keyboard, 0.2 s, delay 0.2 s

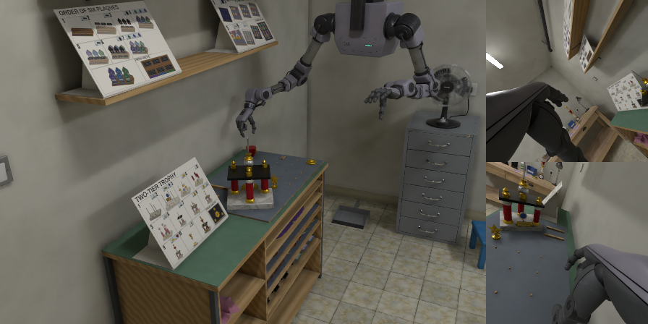R -7 796 2323, 15 98 -14, -75 2 -66, 42, tips 15 7 120, 24 85 121, 5 44 74, -11 40 66, -27 37 60. L 543 548 1863, -49 65 -58, 59 73 33, 96, tips 15 12 123, 26 -105 124, 5 -106 125, -16 -106 122, -40 -102 103. Base. Camera 975, -2 38 92, 100 4 0

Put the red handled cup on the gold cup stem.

R> d3 f27 w33 i1 j1
